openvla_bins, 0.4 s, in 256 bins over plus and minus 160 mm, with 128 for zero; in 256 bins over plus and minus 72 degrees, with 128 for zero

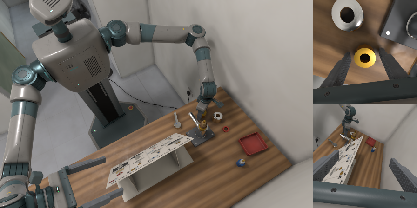R -151 231 615, 81 -15 57, 56 49 -67, 128. L 282 58 1175, 8 51 86, -55 74 -39, 71. Base. Camera 1078, -8 -51 -86

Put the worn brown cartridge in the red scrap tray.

128 128 128 128 128 128 255 124 98 76 122 137 127 142 128 128 128
